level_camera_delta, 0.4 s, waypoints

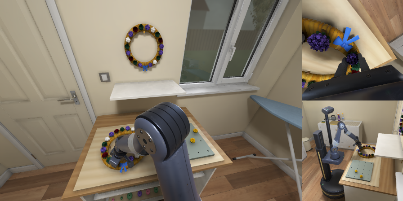R -214 627 343, -37 92 13, -34 -1 -94, 35. Base. Head -10 30. Camera 691, 0 50 87, 100 0 0

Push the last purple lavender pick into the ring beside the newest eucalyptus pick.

R500499500500500499512 B500499500 E500502
